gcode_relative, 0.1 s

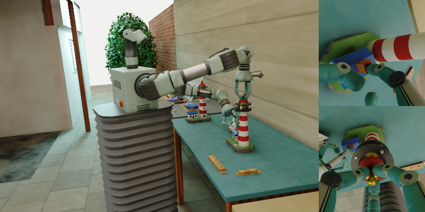R 589 -222 318, 0 1 -100, -88 -47 0, 11, tips 0 -13 146, 13 3 146, -10 10 146. L 618 -131 120, -6 -75 -66, -5 -66 75, 9, tips 0 0 147, 16 -10 108, -16 -9 109. Base. Camera -413 -1356 643, 38 89 -23, 91 -41 -7

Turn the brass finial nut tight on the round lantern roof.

T1 G91 G1 X0.0 Y0.0 Z0.0 A0.0 B0.0 C-3.5 S0.0
T1 M100 (thumb) 0.0 1.5 0.0
T1 M100 (index) -1.7 -0.1 -1.1
T1 M100 (middle) 1.0 -2.3 -0.2
T2 G91 G1 X0.0 Y0.0 Z0.0 A0.0 B0.0 C0.0 S15.6
